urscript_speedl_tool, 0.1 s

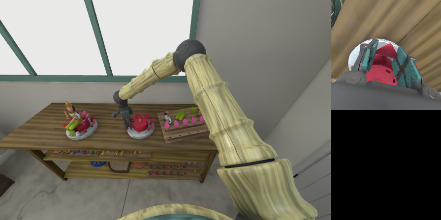R -273 620 627, 0 100 -1, -41 1 91, 45. Base. Head -19 38. Camera 701, 0 61 79, 100 0 0

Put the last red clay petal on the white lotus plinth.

speedl(in_tool([-0.010, 0.002, 0.024, 0.00, 0.00, 0.00]), a=5)
rq_move(175)
set_base([0.000, 0.000, 0.00])
set_head([0.00, 0.00])
